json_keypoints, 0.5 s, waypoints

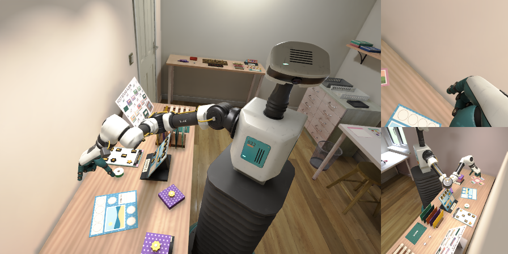R 436 -450 279, 1 12 -99, 72 -69 -7, 72, tips 15 -12 123, 16 105 124, 6 44 74, -10 40 67, -21 39 60. Base. Camera 642 85 888, -68 -45 -59, -60 80 9
{"arm": {"points": [434.3, -463.6, 398.2, 402.9, -418.1, 282.3, 469.3, -481.1, 275.9], "thumb": [15.1, -12.3, 123.0], "index": [15.6, 105.5, 123.8], "middle": [5.9, 43.7, 74.4], "ring": [-10.0, 40.1, 66.6], "little": [-21.1, 38.8, 59.5]}, "base": [0.0, 0.0, 0.000]}

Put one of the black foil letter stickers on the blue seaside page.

{"arm": {"points": [418.9, -485.5, 375.3, 397.1, -445.7, 258.6, 439.6, -503.0, 253.1], "thumb": [15.2, 2.8, 123.7], "index": [15.1, 89.5, 122.6], "middle": [5.9, 43.7, 74.3], "ring": [-10.0, 40.2, 66.4], "little": [-20.8, 38.7, 59.5]}}
